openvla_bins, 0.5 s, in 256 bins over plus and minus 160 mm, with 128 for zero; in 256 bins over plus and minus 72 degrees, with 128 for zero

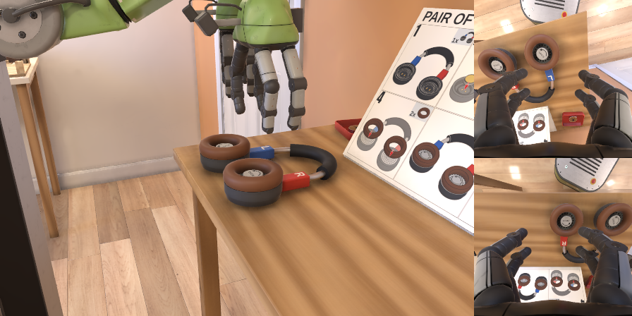R 39 -65 602, 3 92 38, -36 -34 87, 80, tips 18 -48 147, 18 48 147, -18 48 147, -18 -47 147. L 2 -137 782, 3 93 38, -9 -37 92, 80, tips 19 48 147, 18 -48 147, -18 -48 146, -18 47 146. Base. Camera 317, -3 -93 -38

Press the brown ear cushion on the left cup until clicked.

done
